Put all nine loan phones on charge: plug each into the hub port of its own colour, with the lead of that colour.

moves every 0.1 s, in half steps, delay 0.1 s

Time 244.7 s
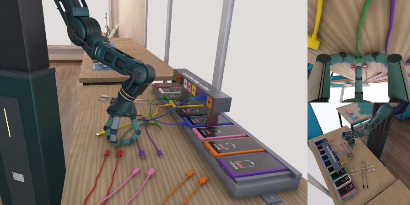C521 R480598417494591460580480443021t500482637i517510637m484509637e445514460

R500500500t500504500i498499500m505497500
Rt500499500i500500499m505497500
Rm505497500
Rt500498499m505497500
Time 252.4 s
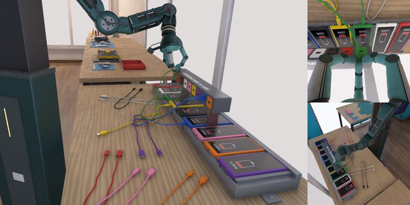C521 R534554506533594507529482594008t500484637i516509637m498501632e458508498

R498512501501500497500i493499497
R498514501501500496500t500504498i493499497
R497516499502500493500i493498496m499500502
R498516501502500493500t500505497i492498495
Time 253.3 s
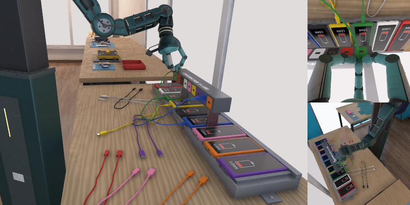C521 R534554506539592509528479594008t500484637i516509636m498501631e455510497

R500518500i492498495
R500520500i492498495m497502505
Ri492498495
R500522500t500504498i494497497m499501503
hold
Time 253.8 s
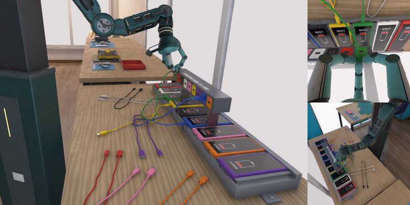C521 R534555506539592509528479594008t500484636i516509636m498501630e455510497

hold
Rm498501505
hold
Ri495497498
Rt500503499i496498499m497502506
hold
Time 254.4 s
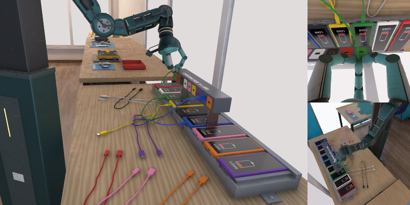C521 R534555506539592509528479594008t500484636i516509636m499501629e455510497

Rm496502506
R503520501t500502499i497498498
hold
Ri498499499
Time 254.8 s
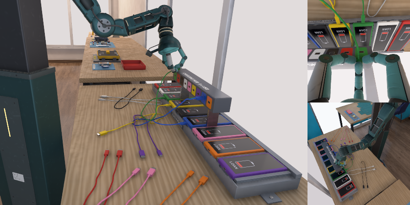C521 R534555506539592509528479594007t500485636i516509636m499501629e455510497

R500518500
hold
Rt500503499i496498498m498501506
Rt500505497i493496496m500500504
Rt500506497i491495495m502499503
hold
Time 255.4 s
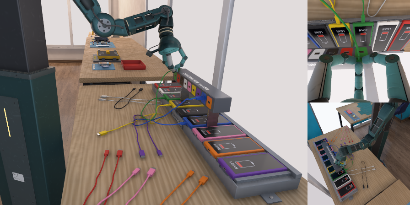C521 R534555506539592509528479594006t500485636i515509636m499501628e455510497

Rm502499503
Rm500500504
Rm498501505
hold
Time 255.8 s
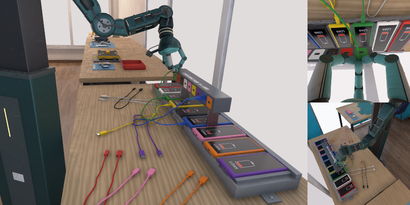C521 R534555506539592509528479594006t500485636i515509636m502499627e455510497

hold
R500510500t500507496i490494494m498501505
R500504500t500510494i487492491m501499503
R500498500t500510493i486492490m502499502
R500492500t500511493i485491489m503498502
R498486501i486492490m500500503
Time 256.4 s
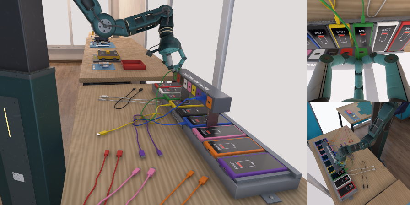C521 R534555506538592509528480594008t500486636i514508636m504498627e455510497

R496484499t500509495i489493492m497502505
R496488499t500508495i489493492
R496494499i489492491m496502505
R498498501t500509494i489492491
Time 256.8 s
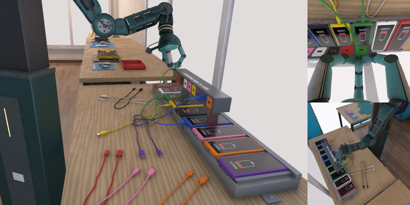C521 R533552506538592509528480594008t500486637i515508637m504497627e455510497

R500500500i489492491
Ri489492491m496502505
Ri489491491
Ri489491491
Ri489491491m496502506
Rt500510492i487490489m498501504
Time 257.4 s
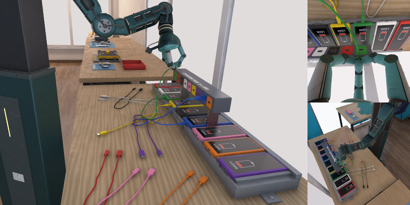C521 R533552506538592509528480594008t500486637i515508637m504497627e455510497

R496502499t500513490i484488485m501500502
R489502500i483488485
R481504500499502498500t500515489i482487484m502499501
R477504500501502496500i483487484m501499502
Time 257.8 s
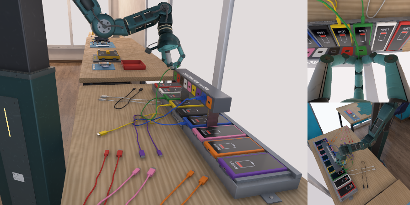C521 R532552506538592508529480594008t500486637i514508637m505497627e453511496

R472506499501502496500i483487484
R474506498501502496500i483486484m499500503
R478506499i483486484
R487504498499502498500i483486484
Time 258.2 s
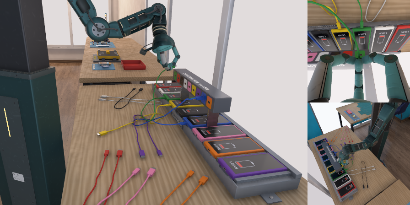C521 R526554506541591508529478593009t500486637i514508637m507496627e448515495

R494502500i483486484m498501504
Ri483486483
Ri483485483
Ri483485483
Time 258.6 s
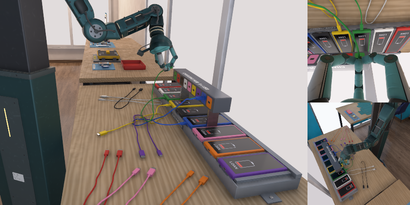C521 R525554506542591507530479593009t500486637i514508637m507496627e447515495

Ri483485483m497501505
Rt501515489i483485483
Rt501513491i485486486m495503507
R500504500501500504500t501511492i488487488m493504509
R502508499500500506500t501510493i489488490m490506510
R502512499499500509500t500509494i491490491
R502514499497500510500t500508494i491491492
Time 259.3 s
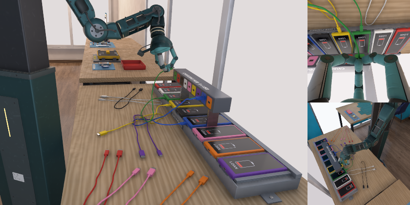C521 R525556506538592507531480593008t500486637i514508637m505497628e448514495

R502514499497500510500t500507494i492491492
R500510500498500507500t500507495i492492493
R500504500i493492493
Ri493492493
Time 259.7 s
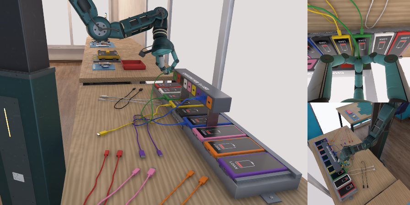C521 R525558506534594506532483593008t500485638i515509638m504498629e451513496

R500500500t500507495i493493493
Ri493493494
Rt500507495i493493494
Ri493493494
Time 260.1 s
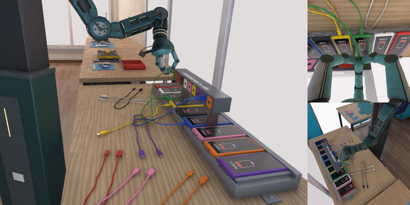C521 R525558506534594506532483593007t500485638i515509638m502499630e451513496

Ri493493494
R500500500501500502500i493493494
R504498501496500508500i493493494
R508494504493500511500i493493494
R510494505i493493494
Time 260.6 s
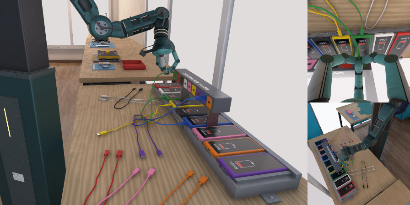C521 R526557506530595504532486594007t500485638i515509638m502499630e454511497

R507498502i493493494
R504500501i493493494
R504498501500500500500i493493494
R504496501t500507494i492492493m495503506
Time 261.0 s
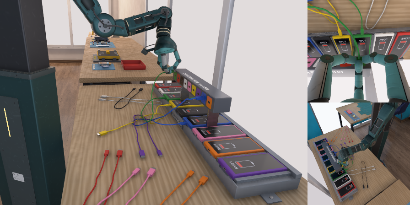C521 R527557506528596503532487594007t500485638i515509638m502499630e455510498

R504494501t500508494i491492492m496502505
R504494501i491491492
R504494501t500509494i490491492m497502505
R504494501i491491492
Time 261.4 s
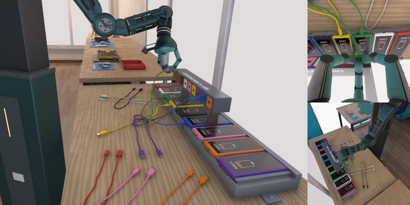C521 R527556506528596503532487594007t500485638i515509638m502499630e455510498

Ri491491492
Ri491491492
Ri491491492
Ri491491492
Ri491491492
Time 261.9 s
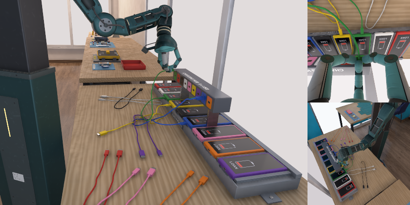C521 R527556506528596503532487594006t500485638i515509638m502499630e456509498

R504500501501500497500t500511492i487489489m499501504
R497504499504500492500t500516487i480485481m507496497
R490510495509500484500t501522480i474482471m514492489
R485524495511500477500t501521482i475482473m511494492
R486534496510500469500t500517487i480485480m505497495
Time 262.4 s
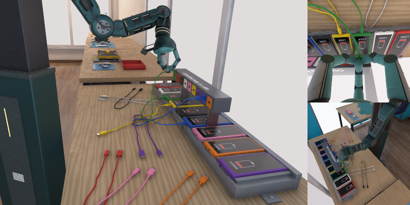C521 R526557506535593507531481593011t500487636i514508637m510494625e449514495

R489540498508500463500t500512492i485488487m496503504
R494542500507500459500t500510494i487489490m493504508
R501542502507500459500t500511493i485488488m494504507
R507542502508502461500t500512492i484488487m498501503
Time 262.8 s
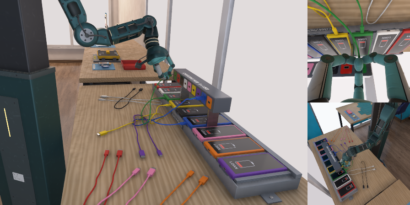C521 R525565505558580512524468592010t500487637i515508637m509495626e433521490

R509540501506502464500t500514489i482486483m501499498
R507536502505500466500t501516488i480485481m502499497
R505526502504500475500t500518486i477484478m505497494
R503516501503500484500t500519485i475483476m506497494
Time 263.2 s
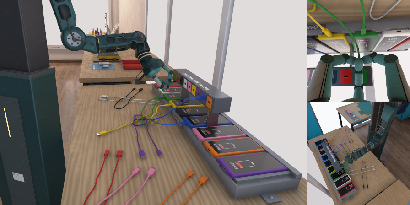C521 R527573506576563515516459590011t500487636i514508637m510494625e425523488

R503508501501500491500i476483476m504498496
R500504500t500514490i480486483m498501503
Rt500510493i485488488m492504508
Ri486489489m492505509
